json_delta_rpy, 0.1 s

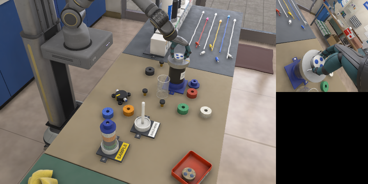R 602 9 177, -1 1 -100, 93 37 0, 40, tips 13 12 105, 18 65 105, 3 65 105. Base. Camera 783 -994 830, -27 70 -66, 93 37 1

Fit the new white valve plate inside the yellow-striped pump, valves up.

{"arm": {"position": {"x": 0.7, "y": -0.2, "z": -0.5}, "grip": 0.32}}
